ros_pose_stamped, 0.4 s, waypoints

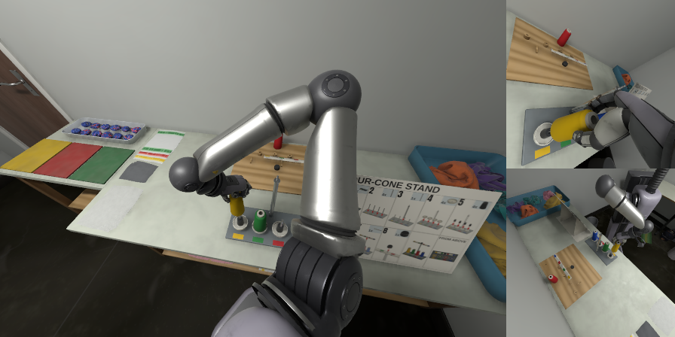R 334 -215 221, 0 0 -100, -26 -97 0, 33, tips 13 15 104, 20 61 105, 6 61 105, -9 36 47. Base. Head -45 49. Camera 105 -58 657, 46 -47 -75, -71 -70 0
pose: {position: {x: 0.3341, y: -0.2152, z: 0.2206}, orientation: {x: -0.991, y: 0.132, z: -0.002, w: 0.001}}
gripper: {position: 0.0335}
thumb: {thumb_x: 0.0125, thumb_y: 0.0149, thumb_z: 0.1043}
index: {index_x: 0.0196, index_y: 0.0607, index_z: 0.1052}
middle: {middle_x: 0.0058, middle_y: 0.0613, middle_z: 0.1052}
ring: {ring_x: -0.0090, ring_y: 0.0359, ring_z: 0.0466}
base: {forward: 0.0000, left: 0.0000, turn_left: 0.000}
head: {pan: -0.791, tilt: 0.849}

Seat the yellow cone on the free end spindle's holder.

pose: {position: {x: 0.3338, y: -0.2143, z: 0.2121}, orientation: {x: -0.991, y: 0.132, z: 0.000, w: -0.002}}
gripper: {position: 0.0185}
thumb: {thumb_x: 0.0134, thumb_y: 0.0264, thumb_z: 0.1023}
index: {index_x: 0.0189, index_y: 0.0549, index_z: 0.1041}
middle: {middle_x: 0.0055, middle_y: 0.0561, middle_z: 0.1041}
ring: {ring_x: -0.0085, ring_y: 0.0356, ring_z: 0.0469}
base: {forward: 0.0001, left: 0.0001, turn_left: 0.000}
